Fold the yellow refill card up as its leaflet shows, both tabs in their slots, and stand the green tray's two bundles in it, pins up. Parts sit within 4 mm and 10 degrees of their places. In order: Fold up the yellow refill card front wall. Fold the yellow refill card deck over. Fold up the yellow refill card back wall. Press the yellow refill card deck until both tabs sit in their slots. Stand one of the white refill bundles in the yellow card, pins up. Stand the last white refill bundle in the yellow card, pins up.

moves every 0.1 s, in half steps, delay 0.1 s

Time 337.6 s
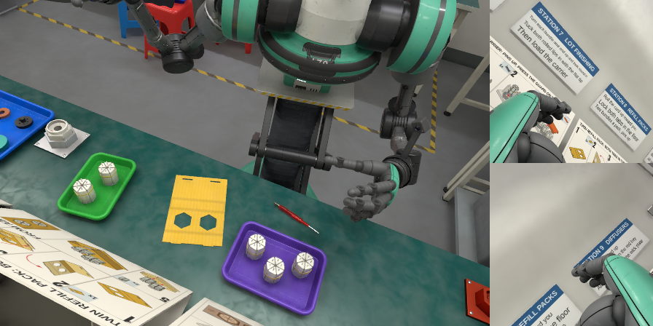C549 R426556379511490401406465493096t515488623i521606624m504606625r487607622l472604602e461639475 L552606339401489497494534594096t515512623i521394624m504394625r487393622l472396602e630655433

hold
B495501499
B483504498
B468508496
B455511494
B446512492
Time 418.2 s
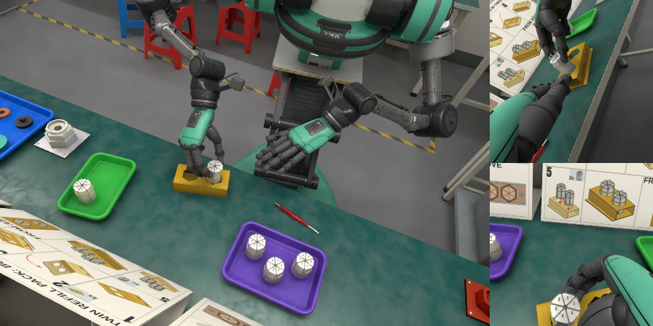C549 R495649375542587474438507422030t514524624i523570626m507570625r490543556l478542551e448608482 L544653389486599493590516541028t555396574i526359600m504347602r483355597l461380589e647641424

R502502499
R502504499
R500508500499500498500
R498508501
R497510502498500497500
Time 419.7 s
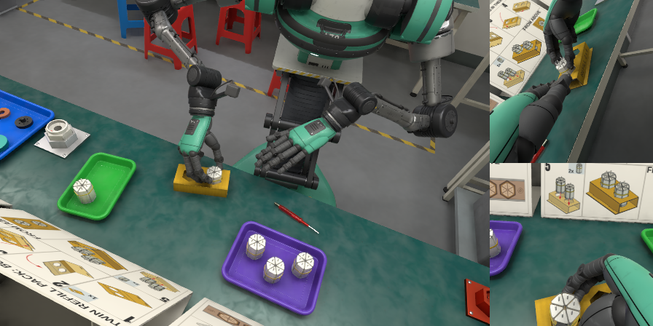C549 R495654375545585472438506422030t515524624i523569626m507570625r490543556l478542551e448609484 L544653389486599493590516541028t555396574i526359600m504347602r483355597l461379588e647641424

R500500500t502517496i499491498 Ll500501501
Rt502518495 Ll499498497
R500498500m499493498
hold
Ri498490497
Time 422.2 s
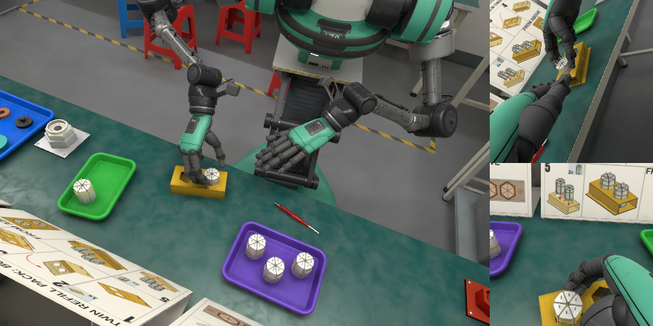C549 R495651375545585472438506422054t514513625i524580626m506585626r490540566l479539559e448607484 L544654389486599493590516541029t555396574i526358599m504347602r483355597l461379588e647641424

R447456492498502501500m500497500
R409472488500504503500m500496499
R384484484498504504500m500496499
R370492482498504504500
R366494484498504504500
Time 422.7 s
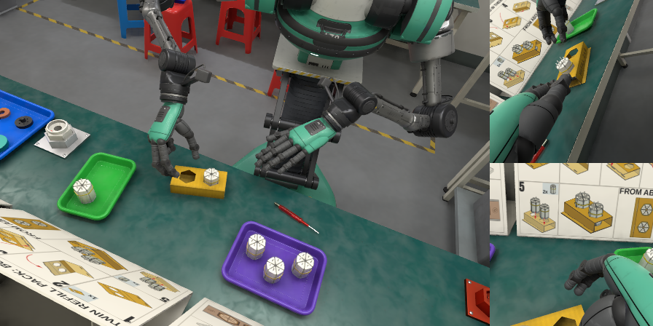C549 R472644372542586470436504423053t514513624i524581626m506581625r490540566l479539559e445597488 L544653389486599493590516541029t555396574i526358599m504347602r483355597l461379588e647641424

R366492484498506504500
R368492483498506504500
R375494483498506504500
R385494483498504504500
R406496487498504504500
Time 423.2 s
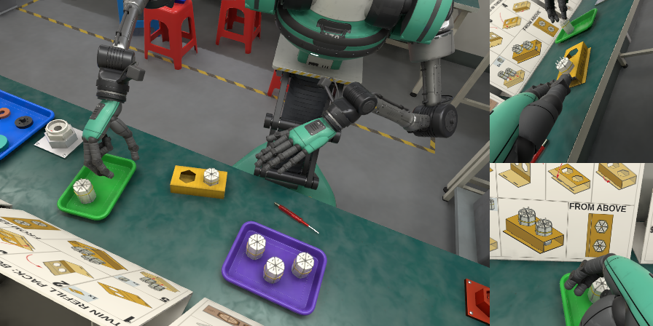C549 R439643367538586467433502426053t514513624i524581626m506581625r490540566l479539559e445598486 L544653389486599493590516541029t555396574i526358599m504347602r483355597l461379588e647641424

R427496492498504504500
R455498496
Ll500501501
Ll499498497
hold
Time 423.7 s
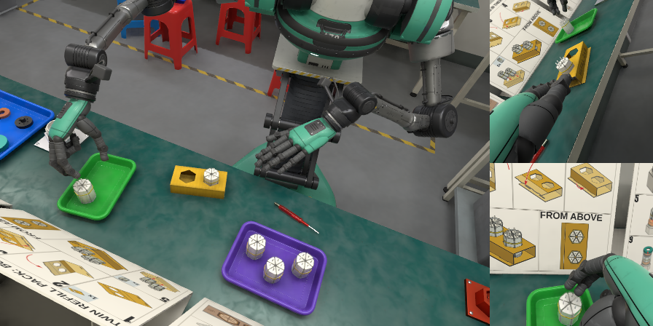C549 R428642366537586466432500427053t514513624i524581626m506581625r490540566l479539559e446600484 L544653389486599493590516541029t555396574i526358599m504347602r483355597l461380589e647641424

R500500500t501501500i500499500m500499500
R490510490t501502500
R478524477t501507500i500496500m500497500r500500499l500500499
R476536471t500502500i500498500r500500501l500500501 Ll500498497
R479542475t500505500i500497500m500497500r500500499l500499500
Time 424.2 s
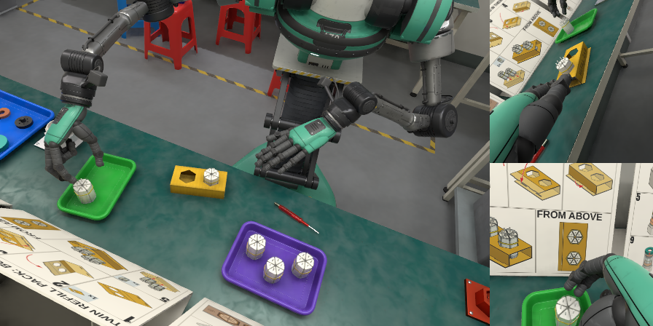C549 R425646362537586466432500427046t515517624i524578626m506579625r490540566l479539559e447605479 L544653389486599493590516541029t555396574i526358599m504347602r483355597l460379588e647641424

R488542487t500498500i500500499m500499500r500500501l500500501
R494538495i500501500
R497526500i500501500m500501500
Li500498497
hold
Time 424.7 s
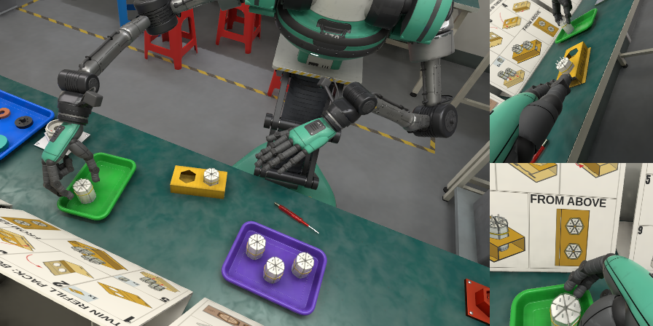C549 R423654360537586466432500427048t515515624i524578625m506578625r490540566l479539560e449609475 L544653389486599493590516541029t555396574i526358599m504347602r483355597l461380588e647641424

hold
Rt500501500i500499500m500499500
Rt500507500i500493500m500494500
Rt500512500i500488500m500488500 Li501498497
Rt500512500i500489500m500488500
Rt500504499i500498499m500498499r500500499l500500499
Rt501511497i499497498m500497498r500500497l500500498
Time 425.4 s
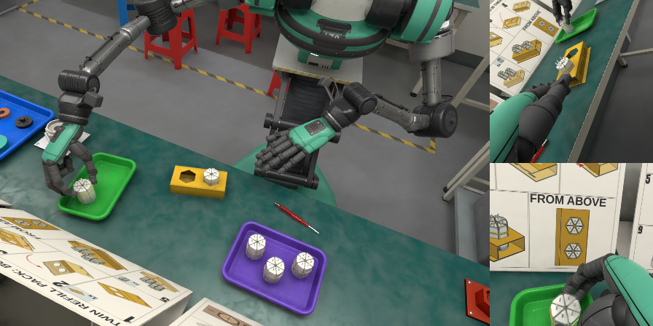C549 R423654360536587466431500427032t515522625i524569626m506570626r490540566l479539560e449609475 L544653389486599493590516541028t555396574i527359600m504347602r483355597l461380588e647641424

Rt501520495i499493498m500494497l501500497
Rt502520494i499491498m499492497r500500497
Rt501520495i499489498m499490497r500500497l501501497
Rm500489497r500500497
Ri498488497r500500497l500500498
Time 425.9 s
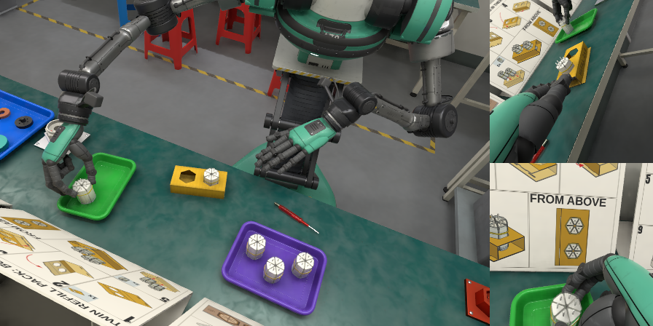C549 R423654360536587466431500427030t515525624i524570625m506571625r490540562l479540556e449609475 L544653389486599493590516541028t555396574i527359600m504347602r483355597l461379588e647641424

Rm500490497r500500497l500500498
hold
Rt502520494r500501497l500501498
R500484500e496488501
R503462500
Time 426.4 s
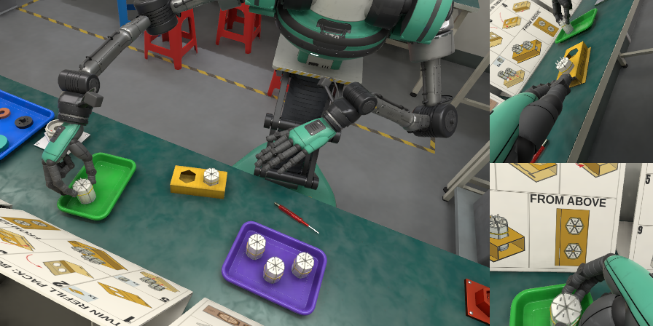C549 R423654360536587466431500427030t515525624i524570625m506570625r490541558l479541553e449608476 L544653389486599493590516541028t555396574i527359600m504347602r483355597l461379588e647641424

R518448504r500501499l500501498
R541454512501498502500
R571468519501494502500
R597484527501492502500r499501499
R613496531503492500500
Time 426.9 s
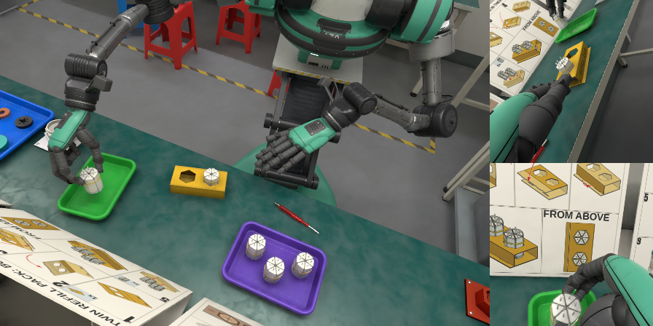C549 R433644363536587467433499426030t515525624i524570625m506570625r490542557l478542551e446601483 L544653389486599493590516541028t555396574i527359600m504347602r483355597l461379588e647641424

R617498530503490500500 Ll500501500
R619498529503490500500
R617500530504490502500 Ll499498497
R610500528503492500500 Ll499496495
R601502525501492502500
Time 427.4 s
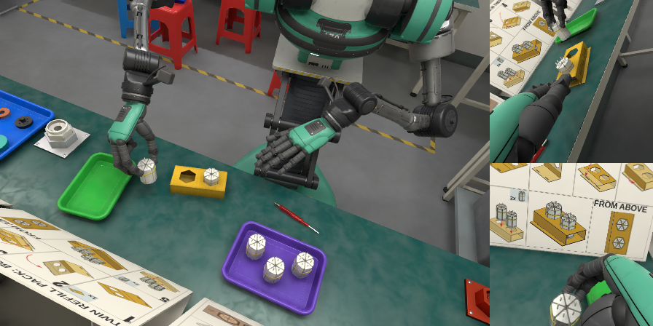C549 R460644371536588471438500421030t515525624i524570625m506570625r490542556l478542551e445596488 L544653389486599493590516541028t555396574i527359600m504347602r483355597l461382591e647641424

R581504522
R562504516
R537502510
R515502504
hold
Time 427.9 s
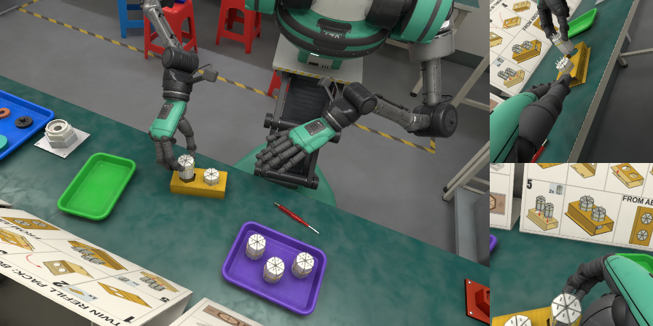C549 R479645376537589472441499420030t515525624i524570625m506570625r490542556l478542551e445597489 L544653389486599493590516541028t555396574i527359600m504347602r483355597l461380589e647641424

hold
R500504500503498500500
R502508499504498502500
R502510499505498504500
R500508497
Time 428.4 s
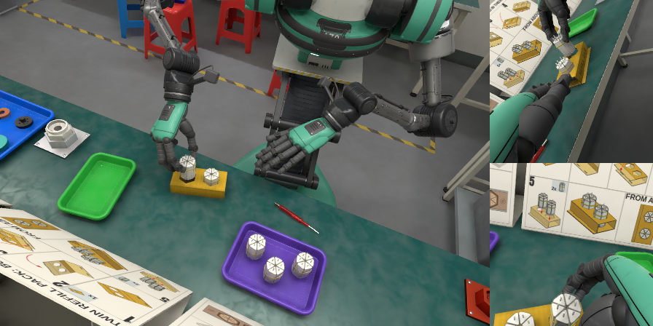C549 R479646376536589474441500419030t515525624i524570625m506570625r490542556l478542551e445599488 L544653389486599493590516541028t555396574i527359600m504347602r483355597l461380588e647641424

R500504497502500503500
hold
hold
hold
R501500502
R501502502
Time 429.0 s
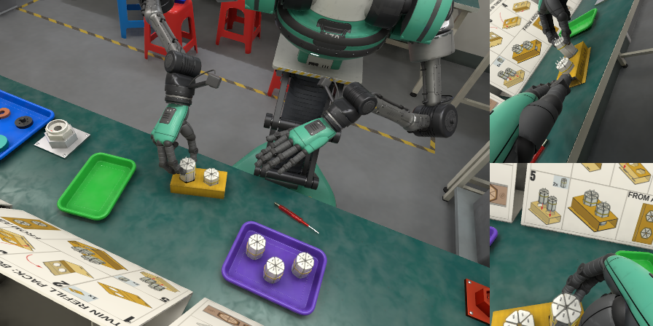C549 R479647375535591476442501419030t515525624i524570625m506570625r490542556l478542551e446600487 L544653389486599493590516541028t555396574i527359600m504347602r483355597l461379588e647641424

R500506500
R500508500
R500510500
R501512502
R501512502
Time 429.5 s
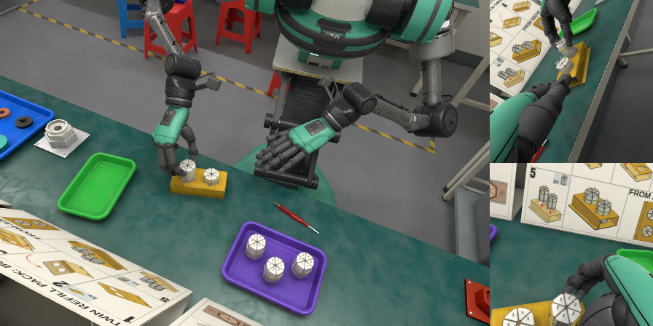C549 R479650375535591476442501419030t515525624i524570625m506570625r490542556l478542551e446601487 L544653389486599493590516541028t555396574i527359600m504347602r483355597l460379588e647641424

R498512501
R498512501
R500512500
R500510500
R500510500
